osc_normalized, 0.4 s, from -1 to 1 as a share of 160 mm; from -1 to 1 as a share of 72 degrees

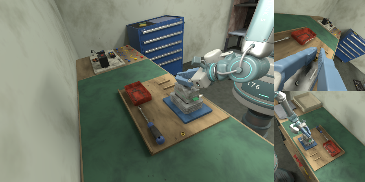R 497 -161 995, 15 -89 -43, -93 -27 23, 9. Base. Camera 862 238 1317, -29 -77 -57, -87 46 -16

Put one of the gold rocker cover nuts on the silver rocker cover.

[-0.010, -0.001, -0.023, -0.002, 0.001, -0.140, 0.87, 0.000, 0.000, 0.000]
